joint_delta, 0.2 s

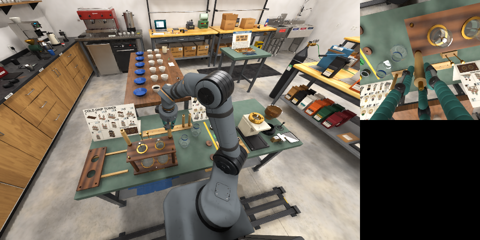R joints 37 -72 20 107 -22 50 -4, 524 105 351, 20 2 -98, -51 86 -9, 29. Torso joints 879. Base. Camera 17 150 952, 66 -16 -73, -23 -97 0

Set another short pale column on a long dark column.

R501499500502500498501527
